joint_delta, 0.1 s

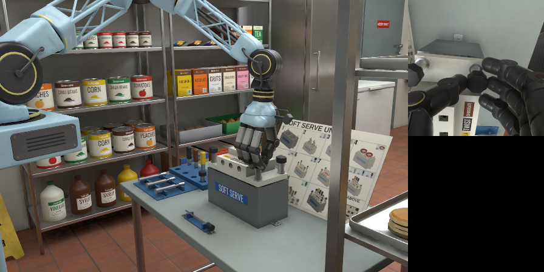R joints -11 57 -55 105 57 56 116, 626 -296 207, -5 4 -100, -99 13 5, 26, tips 0 -24 176, 30 16 176, 0 25 179, -30 16 176. Torso joints 615. Base. Camera -203 -892 527, 69 68 -23, 70 -72 -3

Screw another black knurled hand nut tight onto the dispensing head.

R498500496500502504528500t500499500i500499500m500501500r500499500 B500500500
